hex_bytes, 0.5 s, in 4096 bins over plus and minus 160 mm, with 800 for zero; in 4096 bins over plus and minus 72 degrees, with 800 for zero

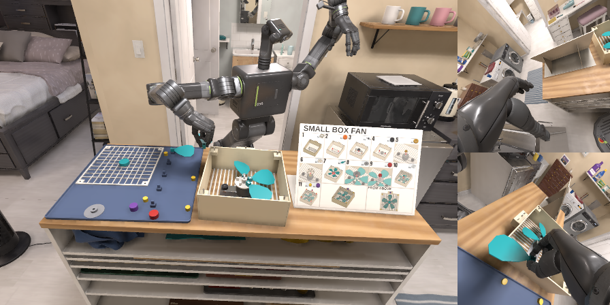R -77 470 776, 0 100 0, 100 0 4, 1, tips 15 35 124, 16 57 125, 7 45 63, -10 42 56, -22 42 51. L 500 198 1159, 0 100 0, -40 0 92, 96, tips 15 12 123, 21 -106 124, 4 -106 125, -13 -107 122, -28 -104 102. Base. Camera 640, 2 55 84, 100 -3 0

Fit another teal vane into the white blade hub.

5B3B1B81780280A3E0FFF80F7F880B800800800800800800800800800800800800800800800800800800000800800800800800800800800800800800800800800800800800800
